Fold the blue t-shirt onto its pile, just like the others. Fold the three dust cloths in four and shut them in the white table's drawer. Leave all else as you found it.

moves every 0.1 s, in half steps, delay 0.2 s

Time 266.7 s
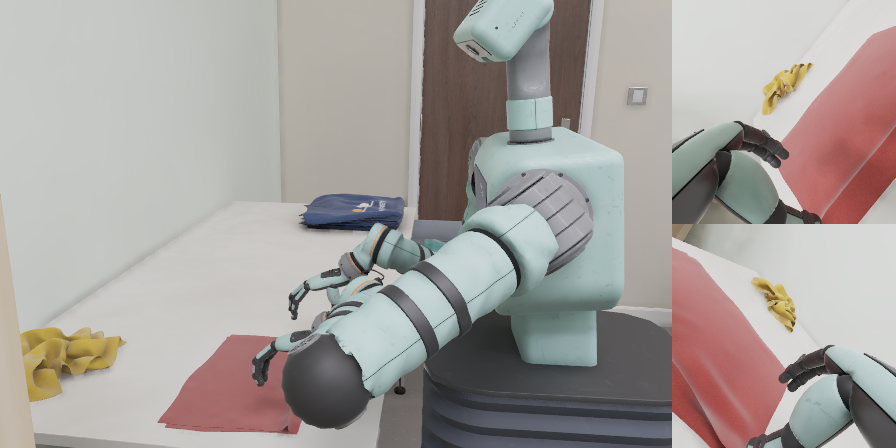C515 R487622539478597503403478503059t513503604i518575605m503575605e574613582 L479622475478597504593523472059t513497604i518425605m503425605e498576393

R467488487504466494500 L503490518494534494500
R465492485504466494500 L503492518496534494500
R461494485502466492500 L503492518496534494500
R459496486502466492500 L503494520496534494500e486460503
R461496483502466494500 L503496522496534494500e486462509
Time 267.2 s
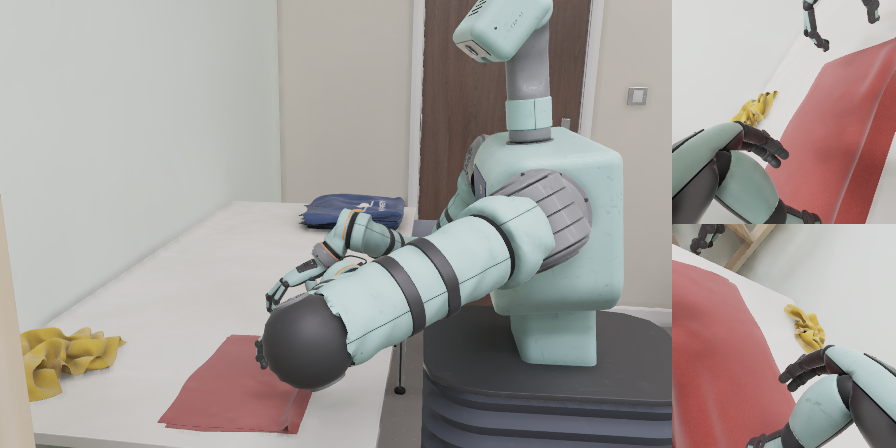C515 R478619535485599502405486471059t513503604i518575605m503575605e558606589 L479619480485599504581515443059t513497604i518425605m503425605e494565392

R461494483502466494500 L503496522494534494500e486466511
R461494481504466494500 L503496522494534494500e486468513
R463496481504466494500 L503496522496534494500e489472514
R463496479502466494500 L503496522496534494500
R465498477502466496500 L505498524496534494500
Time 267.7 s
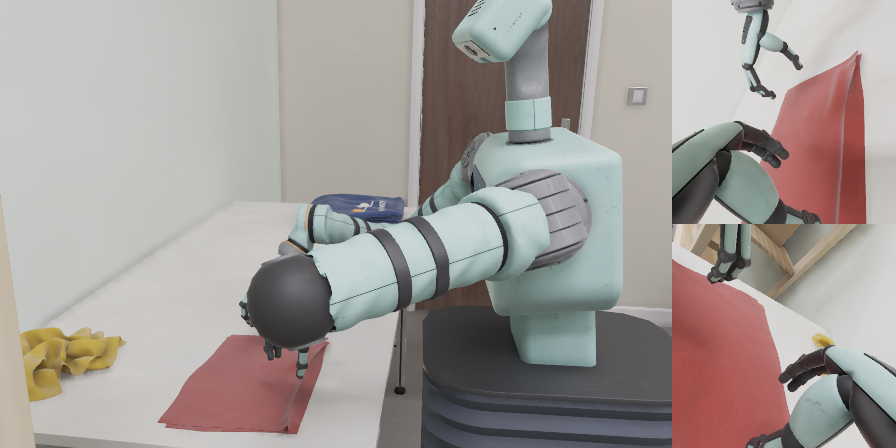C515 R466619531492600501419494441059t513503604i518575605m503575605e543597591 L480619486491600502558507419059t513497604i518425605m503425605e490556395

R465498475502466496500 L505500528498534494500
R467498473500466496500 L505500530498534496500
R469502471500466498500 L507500530498534498500
R469502469500466498500 L507502530498534496500
R469502467500466498500 L507504530500534496500
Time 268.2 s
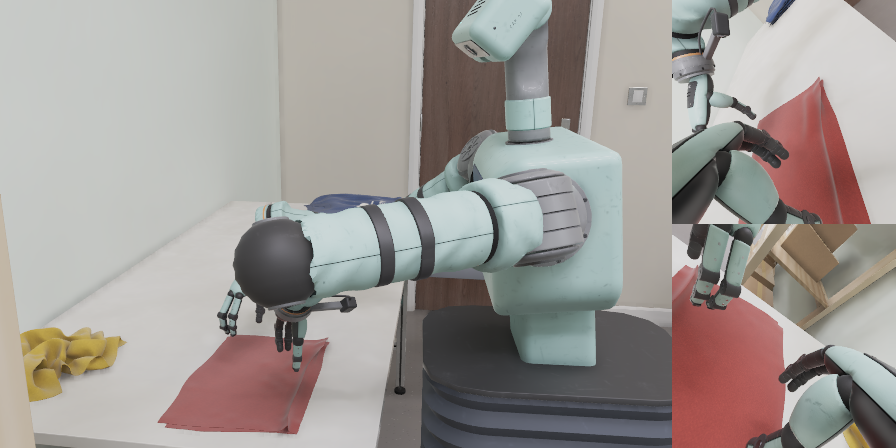C515 R456619524497600500443498418059t513503604i518575605m503575605e529591586 L481620494496600501529502404059t513497604i518425605m503425605e486548402

R469504469500466498500 L507504530500536498500
R471504469500468498500 L507504530498534498500
R475502471500470498500 L505502528498530498500
R479500475500474500500 L507502524500526498500
R487500482500482500500 L507500516500518500500
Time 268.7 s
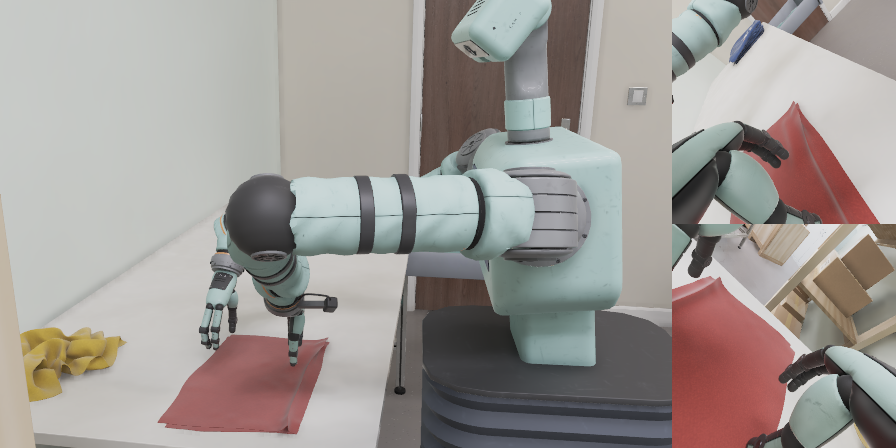C515 R447621515500600499472499404059t513503604i518575605m503575605e516586574 L482621502499600500497500400059t513497604i518425605m503425605e483540415

R494498488502490500500 L506498508500512500500
R498496494 L506498504
hold
hold
R504502500 L502502500
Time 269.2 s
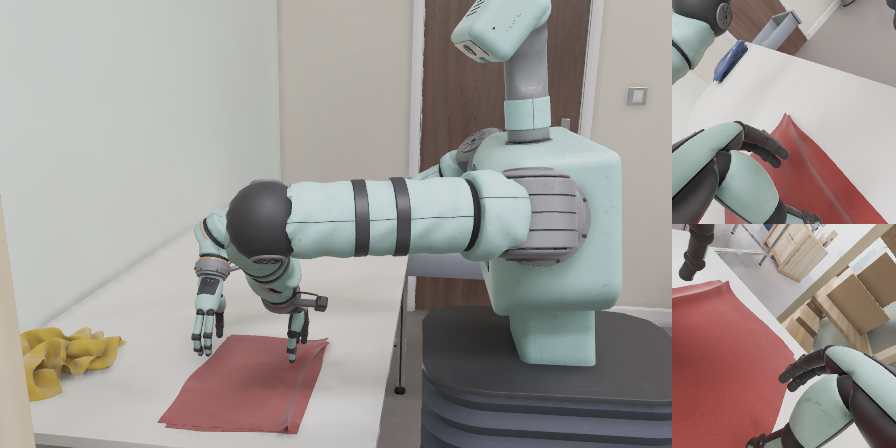C515 R444622512500600500484500401059t513503604i518575605m503575605e511582566 L483622506500600500484500401059t513497604i518425605m503425605e482542420

R506510500 L502508500
R508518500 L500518502e498514510
R508524502 L500526502
R510528502 L502528504
R510526500 L502526504
R508520500 L502520502
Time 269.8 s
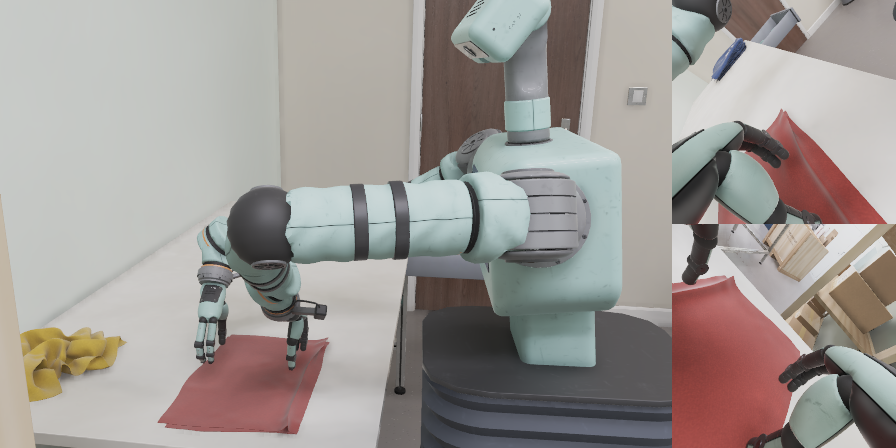C515 R445626512500600500484500401059t513503604i518575605m503575605e512585566 L482626506500600500484500401059t513497604i518425605m503425605e482545421

R506512500 L502512500
R504508500 L502510500
R502510500 L502510500
R502512498 L502510500
R502512498 L502512500
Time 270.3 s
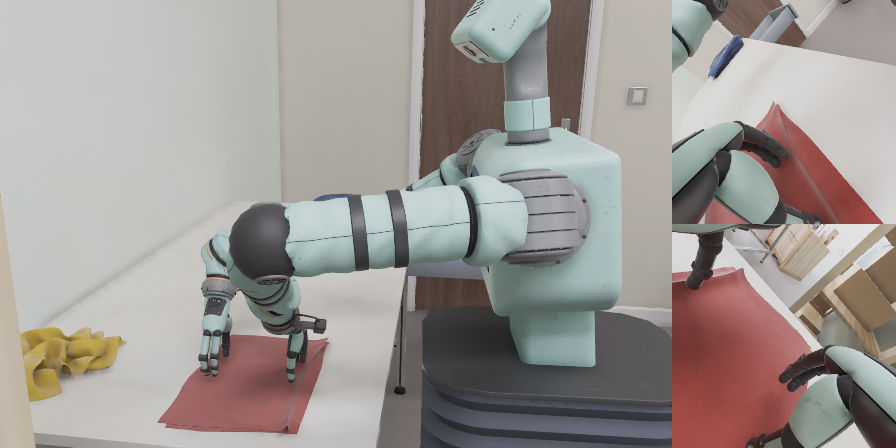C515 R446632512500600500484500401059t513503604i518575605m503575605e514588565 L482632507500600500484500401059t513497604i518425605m503425605e482550423

R502510500 L504512498
R504508500 L504508498
R504504500 L502502500
hold
hold
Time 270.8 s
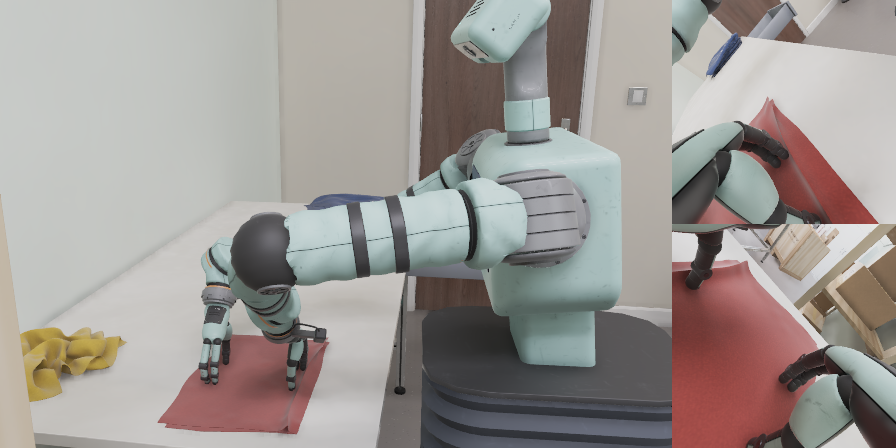C515 R446636512500600500484500401059t513503604i518575605m503575605e514589564 L482636507500600500484500401059t513497604i518425605m503425605e482553423

Rt500506500i500495500m500495500 Lt500493500i500506500m500505500
hold
Rt500506500i500495500m500495500 Li500506500m500505500
Rt500505500i500495500m500495500 Lt500495500i500506500m500505500
Rt500505500i500495500m500495500 Lt500495500m500505500
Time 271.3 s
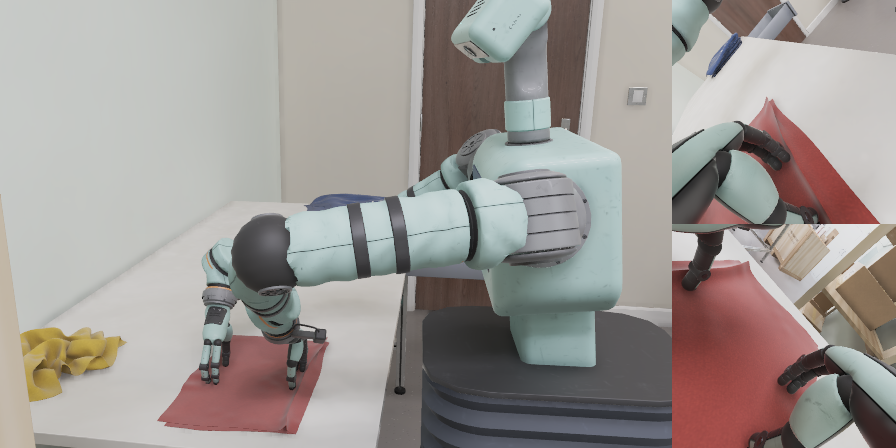C515 R446636512500600500484500401051t513507604i518571605m503572605e514589564 L482636507500600500484500401049t513491604i517430605m504429605e482553423

Rt500505500i500495500m500495500 Li500505500m500505500
Ri500495500m500496500 Lt500496500i500505500m500505500
Rt500504500i500495500m500496500 Lt500496500m500505500
Rt500504500i500495500m500496500 Lt500496500i500504500m500505500
Rt500504500i500495500m500496501 Lt500496500i500504500m500505500
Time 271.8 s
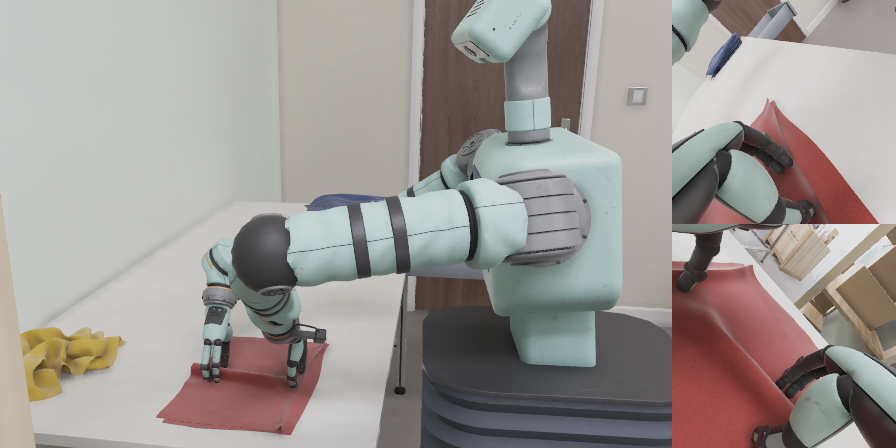C515 R446636512500600500484500401039t513513604i518565605m503565605e514589564 L482636507500600500484500401036t513485604i517438605m504436605e482553423

Rt500504500i500495500m500496501 Lt500496500i500504500m500505500
Rt500504500i500495500m500496500 Li500504500m500505500
Rt500504500i500494500m500495500 Lt500496500i500504500m500505500
Rt499504500i500494500m500495500 Li500504500m500505500
Rt499504500i500494500m500495500 Lt500496500i500504500m500505500
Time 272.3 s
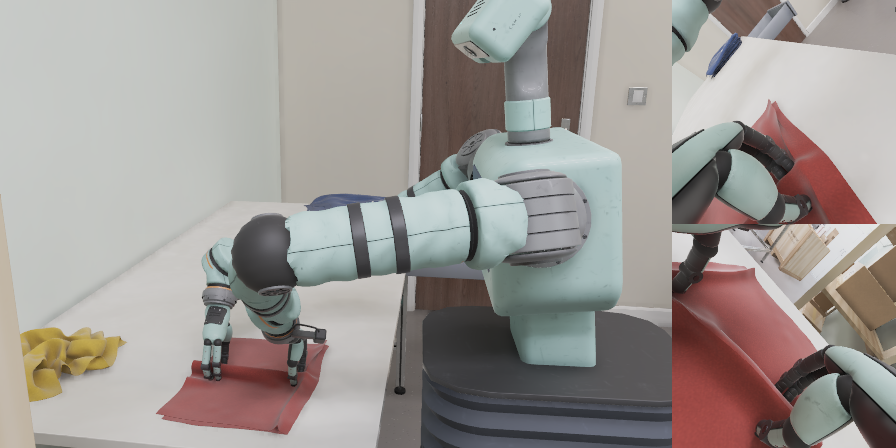C515 R446636512500600500484500401027t513518604i518558606m503559605e514589564 L482636507500600500484500401025t513481604i517444605m504443605e482553423

Rt500504500i500494500m500495500 Lt500496500i500504500m500505500
Rt500504500i500494500m500495500 Lt500496500i500504500m500506500
Rt500504500i500494500m500495500 Lt500496500i500504500m500506500
Rt500504500i500493500m500495500 Lt500495500i500504500m500506500
Rt500505500i500493499m500495500 Lt500495500i500505500m500506499
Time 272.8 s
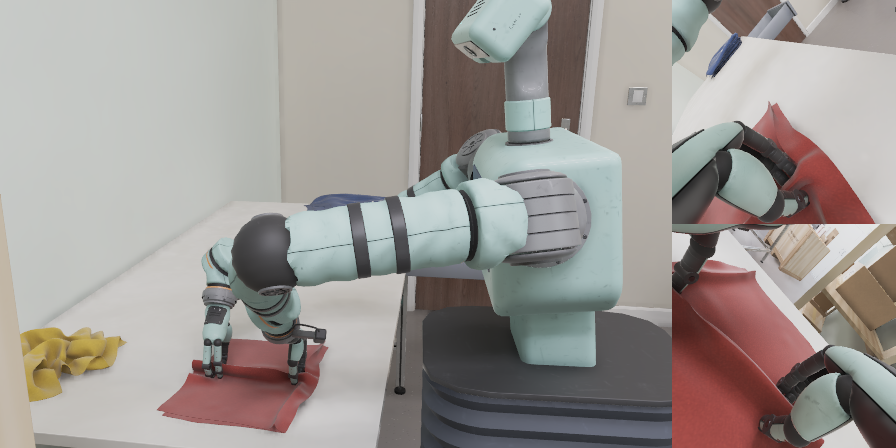C515 R446636512500600500484500401014t513524605i518550606m503551605e514589564 L482636507500600500484500401013t513476604i517450605m504450606e482553423

Rt500505500i500492499m500495500 Lt500495500i500505500m500506499
Rt500506500i500493498m500495500 Lt500494500i500505500m500506500
Rt500502499i500497499m500494499 Lt500494500i500506500m500506500
Rm500494499 Lt500493499i500506498m500506499
Rm500493499 Lt500492499i500506498
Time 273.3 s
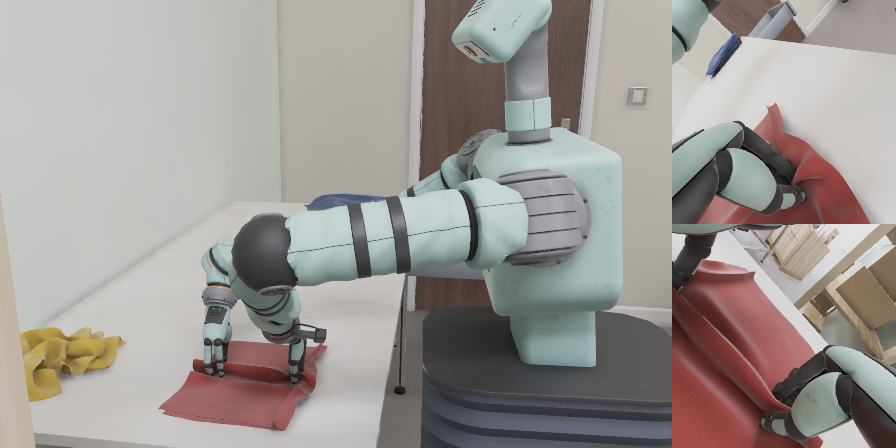C515 R446636512500600500484500401006t513526605i518545606m503545606e514589564 L482636507500600500484500401003t513472605i518456606m503457606e482553423

Rt501511497i499493497m501497498 Lt501488496i499506497m500505497
Rt502527490i498483492m501494495 Lt503472488i498515493m501511494
Rt505539480i497475486m501489492 Lt506459476i497524485m502516490
Rt505540476i497473484m501486491 Lt507456472i497527483m502517489
hold
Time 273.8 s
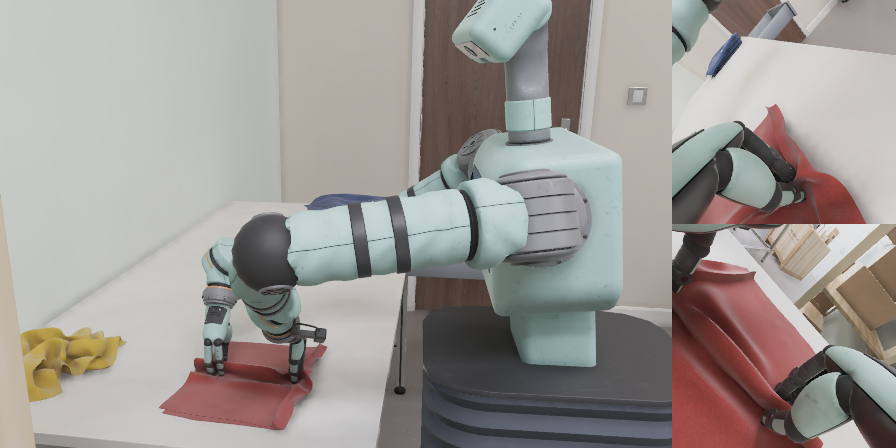C515 R446636512500600500484500401000t513529604i517542605m504542605e514589564 L482636507500600500484500401000t512471606i517460605m503459606e482553423

hold
Rt505539476i497473483m501485491
hold
R502496500i497472483 L502496500
R502490500 L504490500
R502476500 L504476500
R502458500t505540475m501485491 L504460498
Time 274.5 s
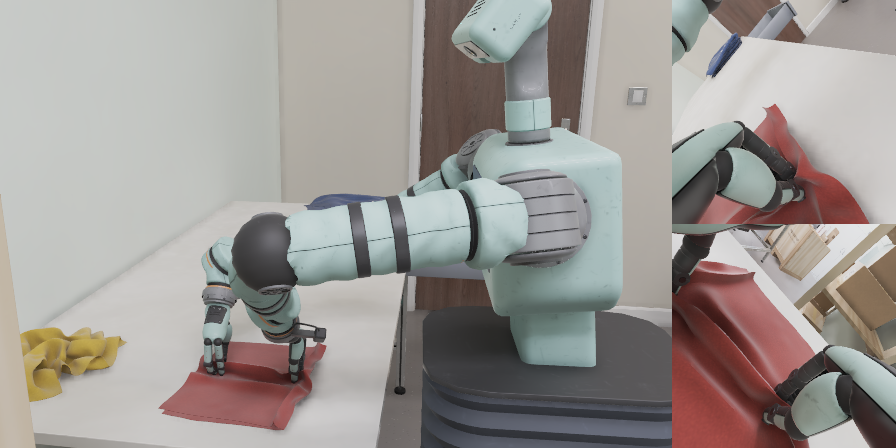C515 R446636512500600500484500401000t514530604i518542606m503542605e514589564 L482636507500600500484500401000t512470605i518459605m503460606e482552423

R502450500 L504450498i496527482
R502448500 L504448500
R502446500 L504448500e500466494
R502448498 L502448500e502466492
R502448500m501485491 L504448500e502470492
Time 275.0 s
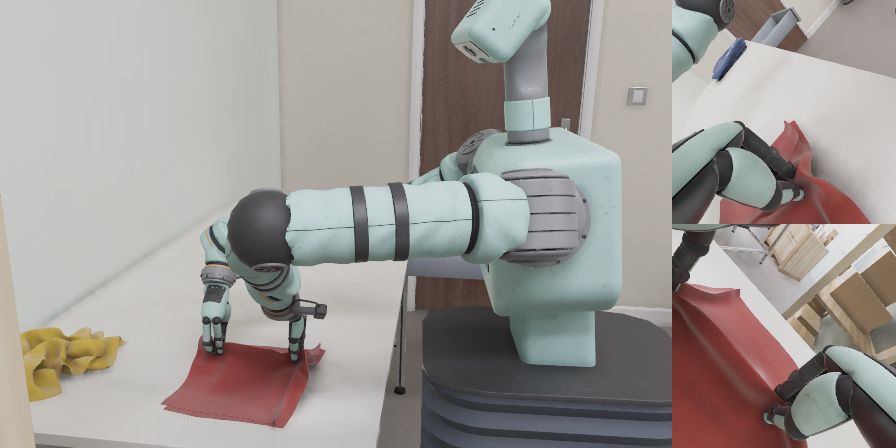C515 R446624512500600500484500401000t514530604i518542606m504542605e513585567 L482624507500600500484500401000t512470605i518459605m503460606e482545421

R502446500 L504448500e502472492
R502448500 L504448500e502476494
R500446500i496472482 L502448498e504474490
R502448500 L504448500e504476492
R502446498 L502448500e506474490
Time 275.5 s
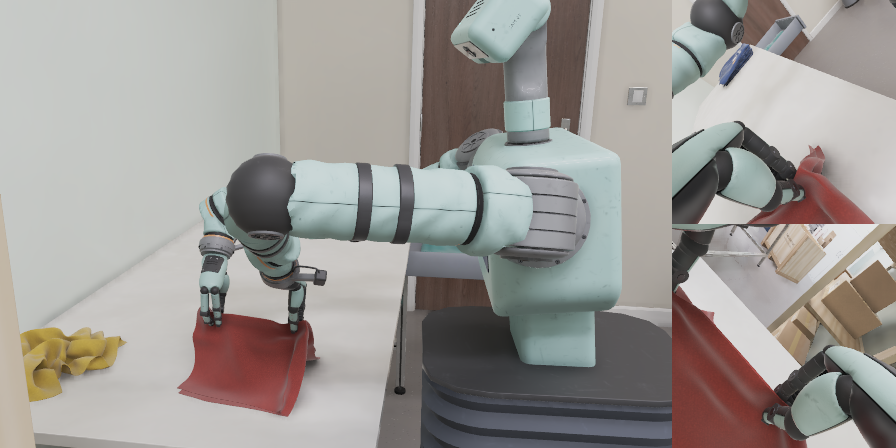C515 R446610512500600500484500401000t514530604i518542606m503542605e510580570 L482610507500600500484500401000t512470605i518459605m503460606e482535419

R502446500 L502448500
R504446500 L504448500
R504450500 L504450498
R500450500 L502450500
R500458500 L502458500
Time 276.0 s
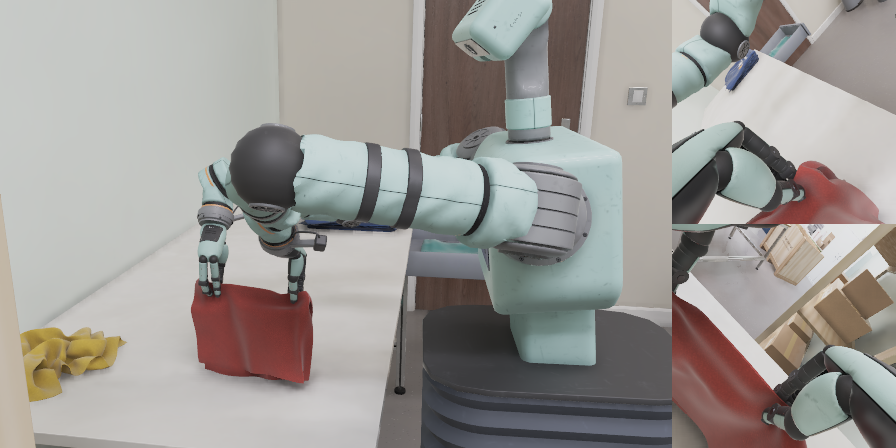C515 R446596512500600500484500401000t514530604i518542605m503542605e508572572 L482596507500600500484500401000t512470605i518459605m503460606e484527417

R502470498 L502470498
R502480498 L504482500
L504492500
hold
hold
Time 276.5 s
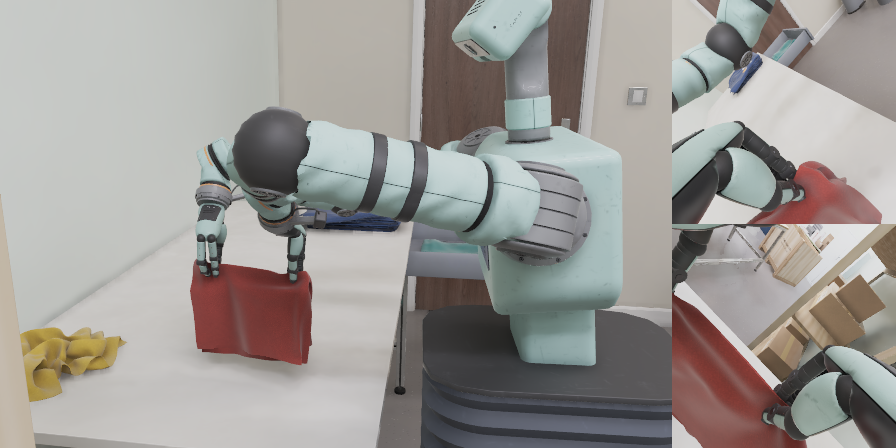C515 R446588512500600500484500401000t514530604i518542605m503542605e506566572 L482588507500600500484500401000t512470605i518459605m503460606e485522415

hold
hold
hold
L504498498
hold
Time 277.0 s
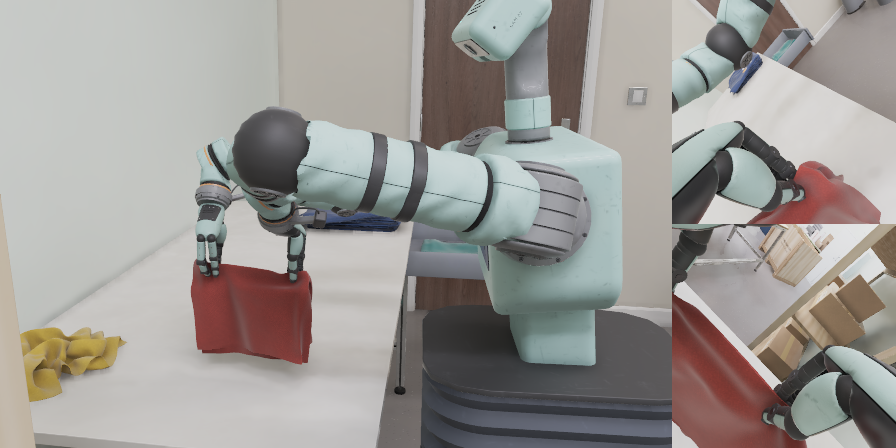C515 R446588512500600500484500401000t514530604i518542605m503542605e506566572 L482588507500600500484500401000t512470605i518459605m503460606e485522415

hold
hold
hold
hold
hold
hold
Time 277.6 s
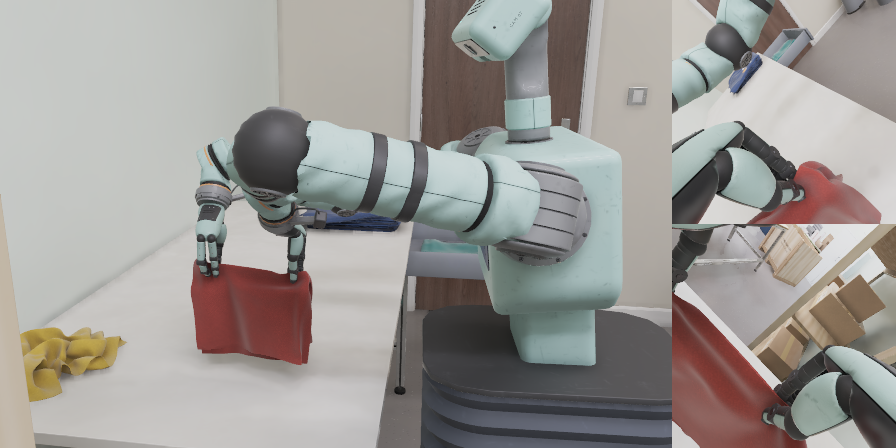C515 R446588512500600500484500401000t514530604i518542605m503542605e506566572 L482588507500600500484500401000t512470605i518459605m503460606e485522415

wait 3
B500499500
B498496500
B497492500
B495487500
B493483500
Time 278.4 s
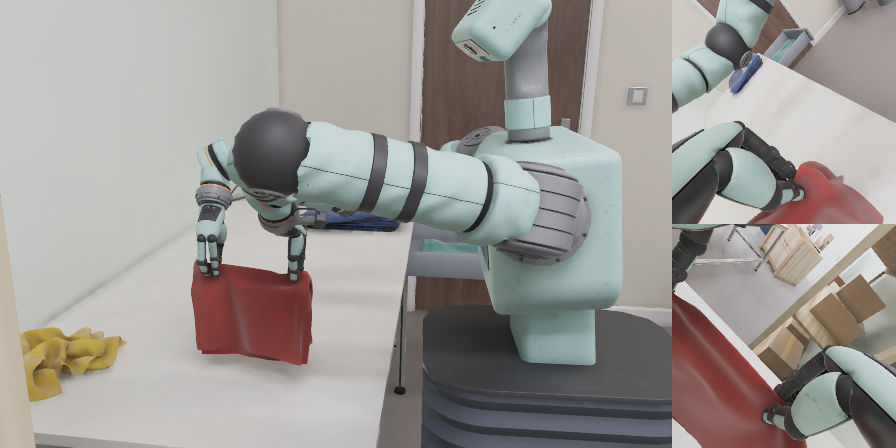C515 R446588512500600500484500401000t514530604i518542605m503542605e506566573 L483588507500600500484500401000t512470605i518459605m503460606e486522416

B492479500
B491475500
B489471500
B488467499
B486464499
